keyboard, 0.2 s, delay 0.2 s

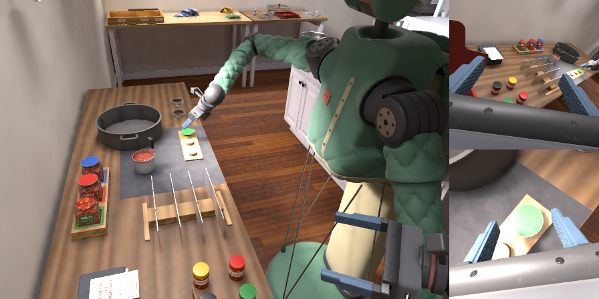R -146 704 1273, -56 79 27, 44 0 90, 76. L 198 424 351, -88 18 44, 42 -14 89, 110. Base. Camera 784, 1 56 83, 100 -2 0

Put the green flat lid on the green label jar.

R> a4 f13 w3
